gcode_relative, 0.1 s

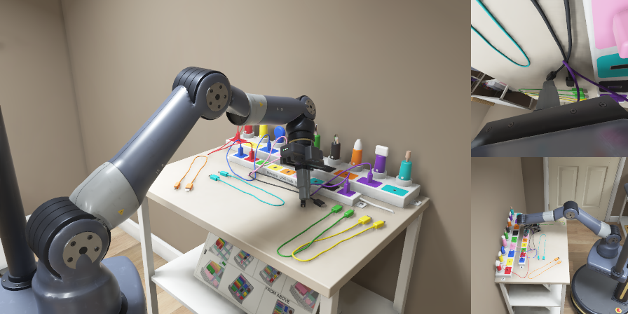R 585 128 30, -20 -61 -77, 91 19 -38, 0. Base. Camera 151 -653 481, 29 88 -37, 95 -31 0

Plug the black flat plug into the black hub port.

G91 G1 X0.0 Y0.1 Z4.0 A-0.2 B-0.3 C-0.2 S0.0
